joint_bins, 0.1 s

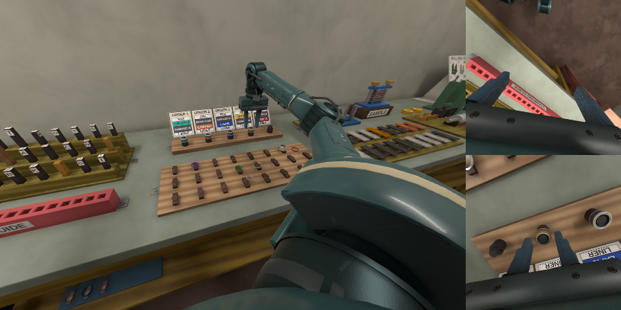R joints 89 69 -68 59 -101 108 -156, 457 -588 48, 1 0 -100, 59 81 1, 38. L joints 142 37 -116 91 129 -98 47, 427 196 207, 0 0 -100, 0 100 0, 110. Torso joints 334. Base. Head -48 35. Camera 89 -65 333, 55 -60 -57, -74 -67 0

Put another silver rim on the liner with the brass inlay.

126 134 131 139 135 131 149 89 128 128 128 128 128 128 128 255 128 128 128 128 128 128
